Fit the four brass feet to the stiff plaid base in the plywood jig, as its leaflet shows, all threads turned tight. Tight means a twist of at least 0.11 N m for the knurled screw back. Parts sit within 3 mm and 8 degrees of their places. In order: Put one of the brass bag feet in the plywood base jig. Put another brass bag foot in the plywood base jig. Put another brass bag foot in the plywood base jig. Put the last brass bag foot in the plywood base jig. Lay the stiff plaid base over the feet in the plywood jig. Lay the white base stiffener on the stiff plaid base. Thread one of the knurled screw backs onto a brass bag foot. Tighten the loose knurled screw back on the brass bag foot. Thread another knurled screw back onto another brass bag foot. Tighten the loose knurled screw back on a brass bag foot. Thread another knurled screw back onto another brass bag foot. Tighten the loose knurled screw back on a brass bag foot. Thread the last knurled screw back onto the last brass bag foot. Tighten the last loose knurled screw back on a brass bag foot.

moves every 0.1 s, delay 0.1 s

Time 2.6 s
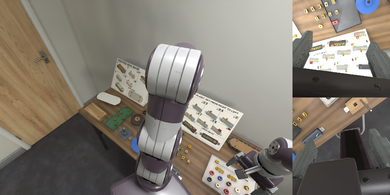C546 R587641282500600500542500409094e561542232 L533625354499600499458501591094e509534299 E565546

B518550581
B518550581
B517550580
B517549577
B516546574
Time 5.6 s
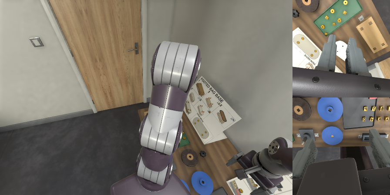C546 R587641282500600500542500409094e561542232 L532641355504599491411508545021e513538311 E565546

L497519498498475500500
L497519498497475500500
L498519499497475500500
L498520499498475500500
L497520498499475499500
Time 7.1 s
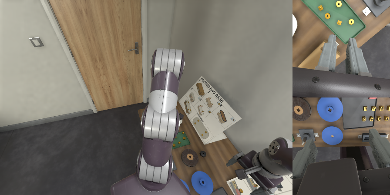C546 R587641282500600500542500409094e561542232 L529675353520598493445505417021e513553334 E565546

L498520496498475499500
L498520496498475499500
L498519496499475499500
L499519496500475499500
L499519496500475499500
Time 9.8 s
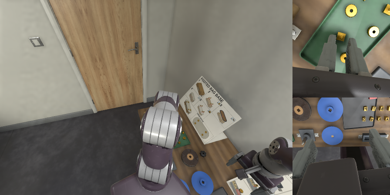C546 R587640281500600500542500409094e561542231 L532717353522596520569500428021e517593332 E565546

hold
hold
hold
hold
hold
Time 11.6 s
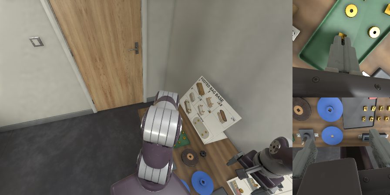C546 R587640282500600500542500409094e561542232 L532717353522595520569500428003e517592332 E565546

L497473503500506500500
L493464510500511500500
L487467520500513500500
L479481531500514500500
L474494538500515500500
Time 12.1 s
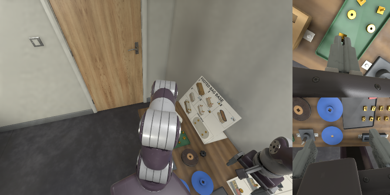C546 R587640282500600500542500409094e561542232 L528702360525595517557500418003e510579340 E565546

L473499540500514500500
L476503534501512501500
L483507524501509501500
L490507514501507500500
L496506506501504500500
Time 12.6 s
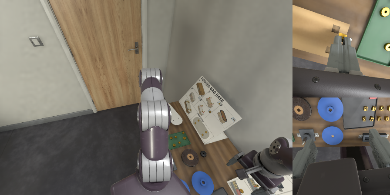C546 R588640281500600500542500409094e561542231 L517704376528595510537499407003e501582353 E565546

L499503501
L500501499
hold
L500499499
hold
hold
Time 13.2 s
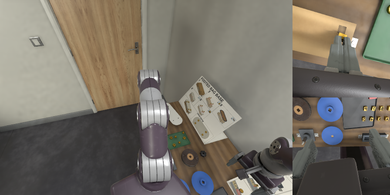C546 R588640281500600500542500409094e561542232 L516706377528595510535500406003e500583354 E565546

L501500499
L502501499500498500500
L503502499500497500500
L503503500500497500500
L503503500500497500500
L503502500501496500500
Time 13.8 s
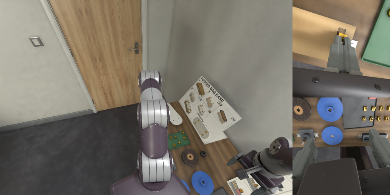C546 R588640281500600500542500409094e561542232 L518708378528596511538499408003e502585355 E565546

L503502499501496500500
L502503499
L501504499500499500500
L500504499
L500503499
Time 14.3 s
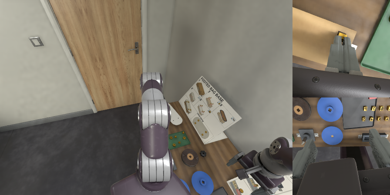C546 R588640281500600500542500409094e561542232 L519710378527595513543500410003e503587354 E565546

L500503499
hold
hold
L500501498
hold
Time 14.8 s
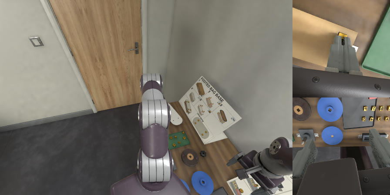C546 R588640281500600500542500409094e561542232 L519711378527595513543500410003e503588355 E565546

hold
L500499499500500500500
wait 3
L500499499500500500518
L500500498
hold
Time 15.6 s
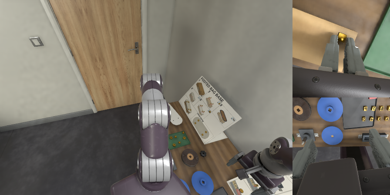C546 R588640281500600500542500409094e561542232 L519711378527595513543500410021e503588354 E565546

hold
L499499499
hold
L500495498
L502485498
L510480493500501500500
L526483483500502500500
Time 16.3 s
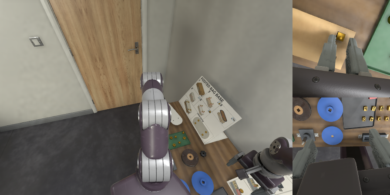C546 R588640281500600500542500409094e561542231 L521706377527595513542500409021e505584352 E565546

L539489475500502500500
L544494472500502500500
L544500472500502499500
L542505473500502499500
L534509478500502499500
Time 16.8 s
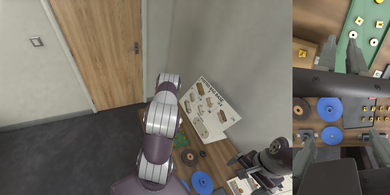C546 R587640282500600500542500409094e561542232 L543705364527595512539501408021e521582342 E565546

L519513487500502499500
L506513494
hold
hold
L500499499
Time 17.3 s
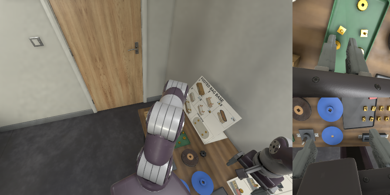C546 R587640282500600500542500409094e561542232 L548710360528595512538500407021e525587340 E565546

hold
hold
L503504500
L506510501
L506514501
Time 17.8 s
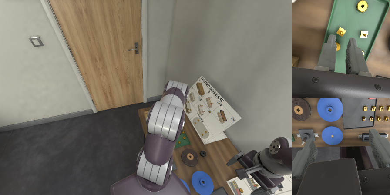C546 R587640282500600500542500409094e561542232 L549712361528595512538500407021e527589341 E565546

L503515501500500500500
L501511500
L500506499
hold
hold
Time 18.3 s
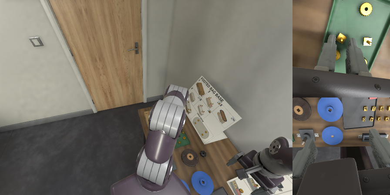C546 R587640281500600500542500409094e561542232 L550718361528595511538500407021e528594341 E565546

hold
L500499499500500500479
hold
hold
hold
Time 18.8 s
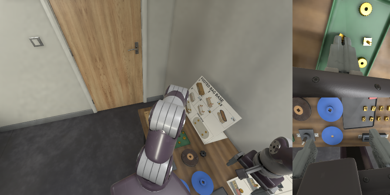C546 R587640282500600500542500409094e561542232 L550717361528595511538500407003e528594342 E565546

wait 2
L499493499
L499482499500499500500
L492472500500497500500
L480467503500494500500
L466473507500493500500
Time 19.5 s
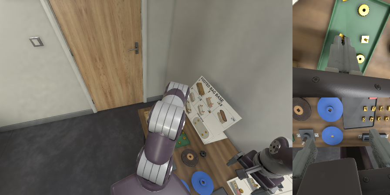C546 R587640281500600500542500409094e561542232 L548709362528595513541500409003e524584340 E565546

L455487510500493500500
L449497512499492500500
L448500512499492501500
L448500512500492501500
L448500512501492501500
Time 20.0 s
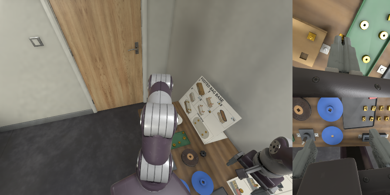C546 R588640282500600500542500409094e561542232 L524704368527595515553499415003e505581345 E565546

L455503510501493501500
L466508507500494501500
L479511504500496501500
L491509502
L498506500500499501500
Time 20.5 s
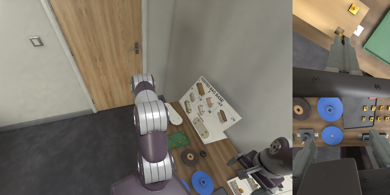C546 R588640281500600500542500409094e562542232 L506708373525595518561499421003e494585348 E565546

hold
L500499498
hold
L500499499
hold
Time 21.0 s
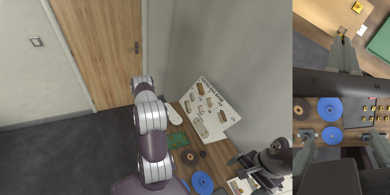C546 R588640281500600500542500409094e561542232 L506709373524595519562500421003e494586348 E565546

L502499500
L503499501500501500500
L503500502500502500500
L504500503500502500500
L504501502
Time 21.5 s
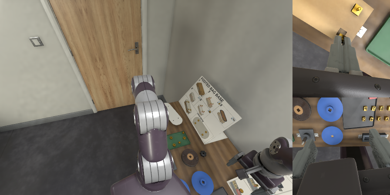C546 R588640281500600500542500409094e561542232 L507709374524595518560500420003e495586349 E565546

L502502501501501500500
L500503500
L500503499
L500502498
L500501499
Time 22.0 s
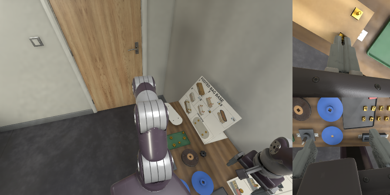C546 R588640281500600500542500409094e561542232 L508711375524595518559500419003e495588349 E565546

hold
hold
L500499499500500500518
hold
hold
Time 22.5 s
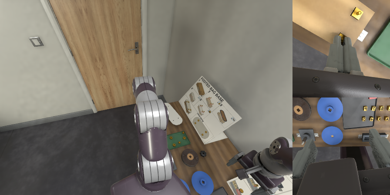C546 R588640281500600500542500409094e561542232 L508711375524595518559500419021e495588349 E565546

hold
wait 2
L500497498
L501489498500501500500
L506480498500504500500
L523480497500508499500
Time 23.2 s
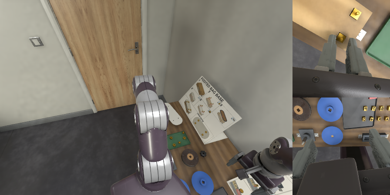C546 R588640281500600500542500409094e561542231 L509707375524595517557500418021e496584349 E565546

L541486496500513499500
L550493495500515499500
L553497494500515499500
L553499494500515499500
L552499495501515499500
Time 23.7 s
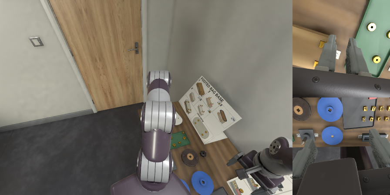C546 R587640281500600500542500409094e561542232 L534703373529595510534500406021e514581349 E565546

L552499494501515498500
L552500494500515498500
L549504495500515499500
L542509496500514499500
L526513497500510498500
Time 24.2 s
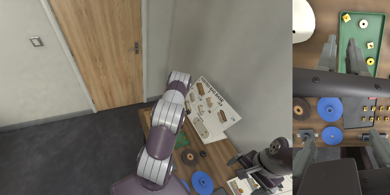C546 R587640281500600500542500409094e561542232 L560706370531595502508500400021e532585350 E565546

L510514498500506498500
L502509499501503499500
hold
hold
hold
